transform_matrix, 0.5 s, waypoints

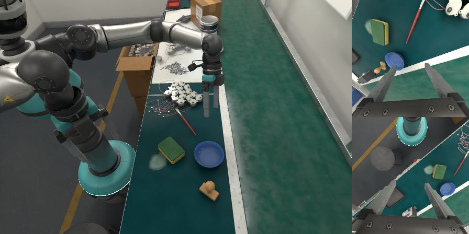R 400 21 277, 0 0 -100, 0 100 0, 80. L 436 416 128, 31 -27 -91, -25 90 -35, 80. Camera 739 18 685, -51 38 -77, 67 74 -8
right matrix: -1.000 0.000 0.000 0.400 0.000 1.000 0.000 0.021 0.000 0.000 -1.000 0.277; gripper: 0.080
left matrix: -0.917 -0.254 0.307 0.436 -0.340 0.900 -0.272 0.416 -0.207 -0.354 -0.912 0.128; gripper: 0.080

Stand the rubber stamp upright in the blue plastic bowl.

right matrix: -1.000 0.000 0.000 0.400 0.000 1.000 0.001 0.021 0.000 0.001 -1.000 0.277
left matrix: -0.921 -0.114 0.373 0.559 -0.170 0.978 -0.119 0.250 -0.352 -0.173 -0.920 0.135
